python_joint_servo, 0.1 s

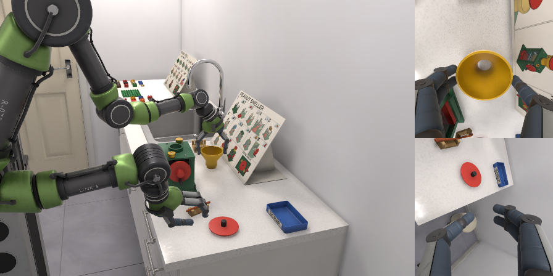R joints 0 -36 132 15 -87 5, 358 -171 152, 75 14 -65, 66 -23 72, 33, tips 0 -26 145, 12 24 146, -12 24 146. L joints 18 14 80 24 -62 140, 596 346 78, -1 1 -100, 95 -30 -2, 93, tips 0 56 145, 12 -54 146, -12 -53 147. Torso joints 840. Base. Camera 115 -904 709, 32 86 -39, 94 -33 3
right.servo_j([-0.006, -0.626, 2.310, 0.257, -1.527, 0.079])
right.gripper.move(0.033)
right.move_thumb(0.000, -0.026, 0.145)
right.move_index(0.012, 0.024, 0.146)
right.move_middle(-0.012, 0.024, 0.146)
left.servo_j([0.310, 0.248, 1.392, 0.418, -1.088, 2.438])
left.gripper.move(0.093)
left.move_thumb(0.000, 0.056, 0.145)
left.move_index(0.012, -0.054, 0.146)
left.move_middle(-0.012, -0.053, 0.147)
torso.move(0.840)
base.move(0.000, 0.000, 0.000)

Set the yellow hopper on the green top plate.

left.servo_j([0.308, 0.248, 1.393, 0.417, -1.088, 2.440])
left.gripper.move(0.076)
left.move_thumb(0.000, 0.043, 0.145)
left.move_index(0.012, -0.044, 0.147)
left.move_middle(-0.012, -0.046, 0.147)
